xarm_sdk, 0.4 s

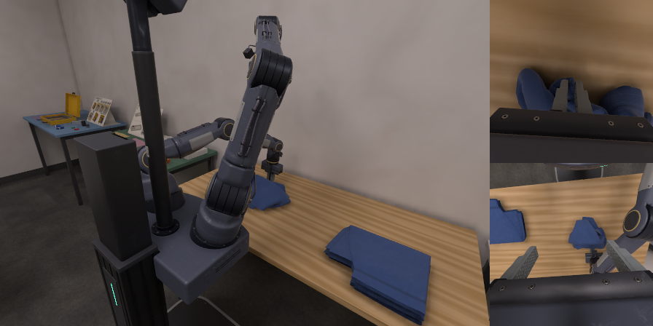R 364 -103 1342, 0 0 -100, 0 100 0, 110. L 650 22 843, 0 6 -100, -1 -100 -6, 10. Base. Camera -385 -612 1458, 73 57 -38, 62 -78 2
right.set_servo_cartesian([363.7, -103.1, 1341.5, 180.0, -0.1, 180.0])
right.set_gripper_position(850)
left.set_servo_cartesian([649.9, 21.8, 843.0, -176.7, -0.1, -0.4])
left.set_gripper_position(77)
base.move(0.0, 0.0, 0.0)

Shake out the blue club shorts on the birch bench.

right.set_servo_cartesian([363.5, -103.2, 1341.5, 180.0, -0.1, 180.0])
left.set_servo_cartesian([648.8, 23.7, 911.2, -178.3, -0.2, 7.1])
left.set_gripper_position(46)
base.move(0.2, 0.0, 0.0)
